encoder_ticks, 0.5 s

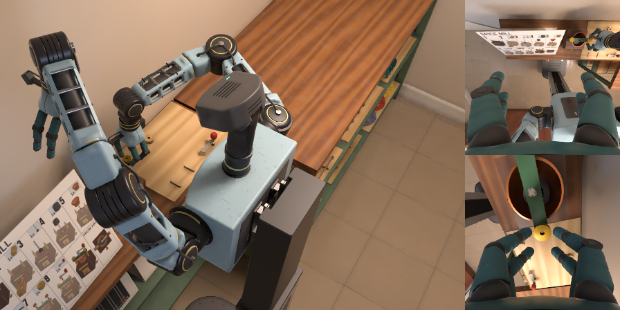R joints 101 33 -105 105 96 -79 81, 444 -90 165, 0 0 -100, 98 -20 0, 31, tips 18 -23 131, 19 24 131, -19 22 131, -19 -22 131. L joints 170 24 -138 71 -27 115 -61, 376 212 583, 0 0 -100, 0 -100 0, 112, tips 19 66 131, 19 -66 131, -19 -66 131, -19 66 131. Torso joints 775. Base. Camera -318 835 1572, 27 -59 -76, -85 -51 9
3194,2422,852,3239,3146,1151,2974,31,18,-23,131,19,24,131,-19,22,131,-19,-22,131,3984,2322,476,2859,1738,3354,1360,112,19,66,131,19,-66,131,-19,-66,131,-19,66,131,775,0,0,2048

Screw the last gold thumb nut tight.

3169,2392,880,3179,3139,1134,2154,31,18,-23,130,19,24,131,-19,23,131,-19,-23,131,3983,2320,477,2854,1739,3358,1358,112,19,66,131,19,-66,131,-19,-66,131,-19,66,131,774,0,0,2048
